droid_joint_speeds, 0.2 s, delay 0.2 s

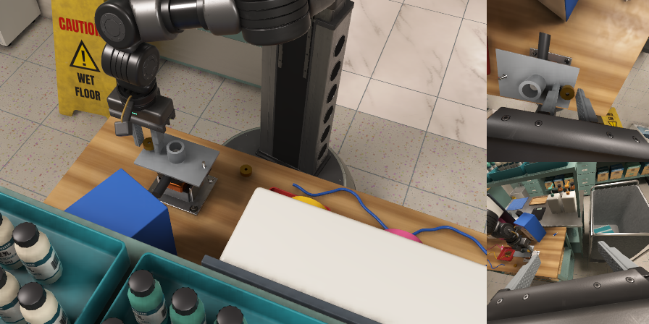R joints 20 106 12 138 -50 6 -51, 442 -373 428, 74 34 -58, 42 -91 -1, 110. L joints 99 -4 -110 80 -71 13 3, 530 -4 122, 0 1 -100, 16 -99 -1, 32. Torso joints 798. Camera 1029 536 972, -51 -33 -79, -54 84 -1

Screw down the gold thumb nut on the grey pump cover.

[-0.02, 0.01, 0.01, 0.00, 0.01, -0.01, 0.00, 0.00, 0.02, 0.01, -0.03, 0.01, 0.04, 0.02, 2.15, 0.71, 0.001]
